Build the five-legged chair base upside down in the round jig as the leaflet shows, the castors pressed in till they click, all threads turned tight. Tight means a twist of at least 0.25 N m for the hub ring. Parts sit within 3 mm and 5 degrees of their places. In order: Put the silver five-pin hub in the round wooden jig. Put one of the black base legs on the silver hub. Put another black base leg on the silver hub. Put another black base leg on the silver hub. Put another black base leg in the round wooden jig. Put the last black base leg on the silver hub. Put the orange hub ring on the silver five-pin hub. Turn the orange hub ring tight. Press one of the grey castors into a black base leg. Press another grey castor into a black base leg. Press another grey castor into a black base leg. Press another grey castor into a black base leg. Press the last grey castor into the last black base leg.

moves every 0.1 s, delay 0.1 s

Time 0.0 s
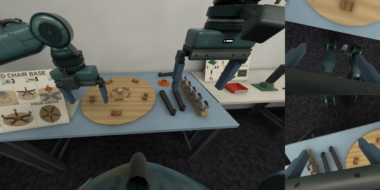C539 R536540302501600499400501495110e606497278 L451562314500600501600500505110e386526282

hold
R500498500 L500498500
R500492500e500492500 L500492500e500492500
R500484500e500483500 L500484500e500483500
R500478500e500478500 L500478500e500478500
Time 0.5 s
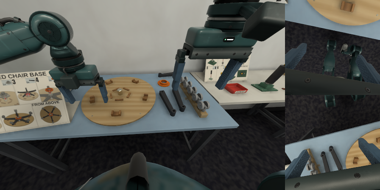C539 R536539302501600499400501495110e606497278 L451562314500600500600500505110e386526282

R500474500e499477500 L500474500e501477500
R500474500e499478500 L500474500e501477500
R500478500e500479500 L500479500e500479500
R500480500e500479500 L500480500e500480500
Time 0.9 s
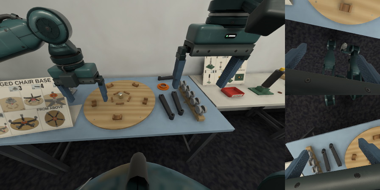C539 R536538302501600500400501495110e606498278 L451560314500600501600500505110e386526282

R500479500e500479500 L500479500e500479500
R500479500e500479500 L500479500e500479500
R500480500e500479500 L500480500e500479500
R500485500e501481501 L500485500e499481500
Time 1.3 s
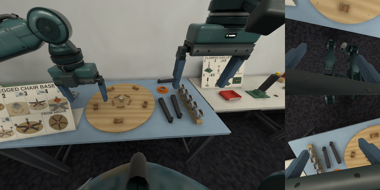C539 R536538302501600500400501495110e606498278 L451560314500600501600500505110e386527282

R500492500e501487501 L500492500e499488500
hold
hold
hold
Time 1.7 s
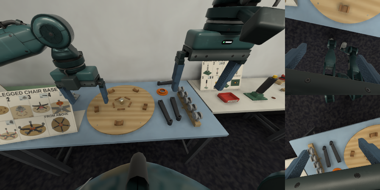C539 R536540302501600499400501495110e606497278 L451563314500600500600500505110e386526282

hold
R501500501500501500500 L499500500500501500467
R506504506500505502500 L495504502499505500500
R512508511500511505500 L490509505498511500500
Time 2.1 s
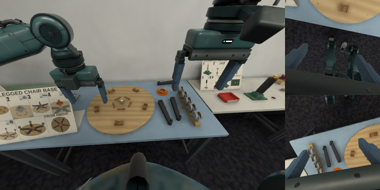C539 R537540303500600500400500497110e606497278 L451563314500600500600500503100e386526282

R516511515500515507500 L486512507498515500500
R519512518501516507500 L483514508498517500500
R519512519502517507500 L482515508498517501500
R519513520502517507500 L483515508498517501500
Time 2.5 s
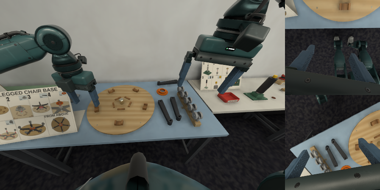C539 R545546311489599502403489522110e616506274 L443569317499600497597500477077e383532280

R520513520502517507500 L483514508497518501500
R520512520503517507500e515515486 L482514508497518501500
R520512520504518506500 L482515508498518501500
R520512520504518506500 L482515508498517501500
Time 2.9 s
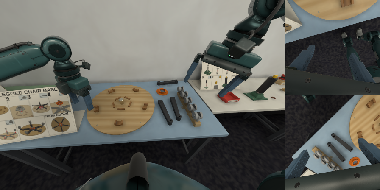C539 R553551320480597510414478546110e622513269 L435575321497600493588500452077e381535278

R520513520504517506500 L482515508498517502500
R520512520505517506500 L483514508498518502500
R521512521505517505500 L483514509499518502500
R521512521505517505500 L482514509499518502500e498501497
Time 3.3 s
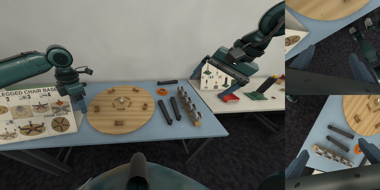C539 R562556329476594522431467565110e627521264 L428582325492599492572500430077e380538277

R521512521506517505500 L482515509498518502500
R521512520506517504500 L483514508499517502500
R522512520506518504500 L484513508499516502500
R522512521507518503500e505508491 L485512507499515502500
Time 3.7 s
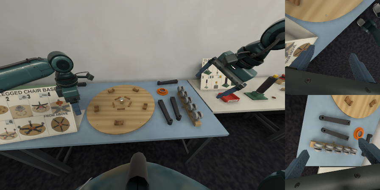C539 R571561338477590537453457577110e630527260 L420588328487599492551500414077e379539276

R523513521507517503500e504507492 L489509506499511501500
R522512521507517503500 L493506504500507501500
R523512521507518502500 L496503502
R523511520507517502500 L499501500500501500500
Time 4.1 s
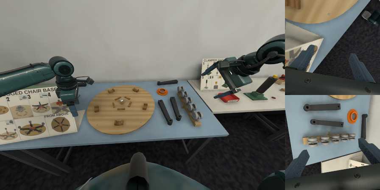C539 R580567346483585549473448581110e631529258 L417591330485599493541500409077e379540275

R522510518507516501500
R520510516506515501500
R514508513505511500500
R509505508503507500500
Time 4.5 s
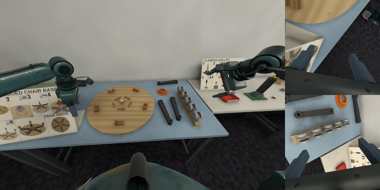C539 R589572354495580560494439579110e632532257 L417591330485599493540500408077e378540275

R505502504502503500500
hold
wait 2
B500501499
B501503498
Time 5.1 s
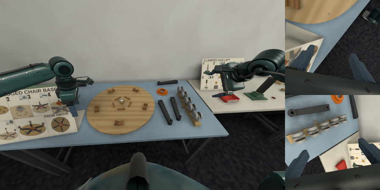C539 R591572355497579562497438578110e632532257 L417591330485599493540500408077e378540275

B502507495
B503510492
B504514489
B504517487
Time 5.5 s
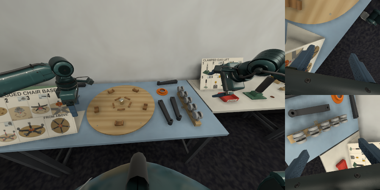C539 R590572355497578562497438578110e632532257 L417591330485599493540500408077e378540275

B505520485
B506523482
B507526480
B508528478
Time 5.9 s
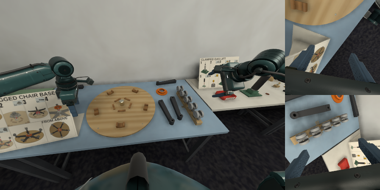C539 R590572355497578562497438578110e632532257 L417591330485599493540500408077e378540275

B509531476
B509533475
B510534473
B510535472
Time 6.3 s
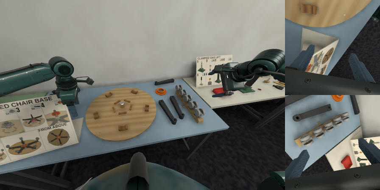C539 R591572355497578562496438578110e630532256 L417591330485599493540500408077e377540277

B511537471
B511538471
B511539470
B511538470
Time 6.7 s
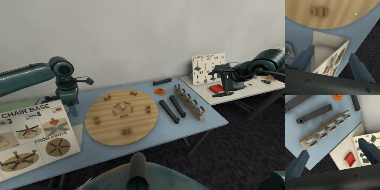C539 R591572355497578562496438578110e630532256 L417591330485599493540500408077e377540277

B511538470
B511538471
B510537472
B510536472
